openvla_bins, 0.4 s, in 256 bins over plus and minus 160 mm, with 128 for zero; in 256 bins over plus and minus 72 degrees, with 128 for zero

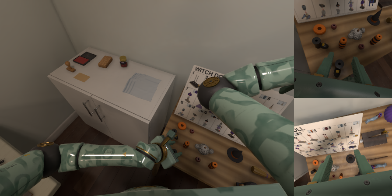R 458 -15 398, 16 35 92, 89 35 -29, 52. L 126 222 570, 64 19 75, 45 70 -56, 43. Base. Head -3 52. Camera 679, 0 -61 -79

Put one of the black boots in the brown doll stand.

128 128 128 128 128 128 121 128 141 145 128 128 128 100 128 128 128 128 128
